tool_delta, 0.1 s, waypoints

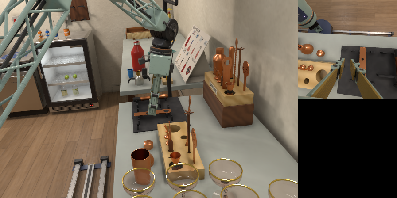R -28 529 1022, -21 97 -11, -3 11 99, 25. Camera 613, -4 43 90, 100 8 0

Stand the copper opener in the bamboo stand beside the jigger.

R499560482492532491500
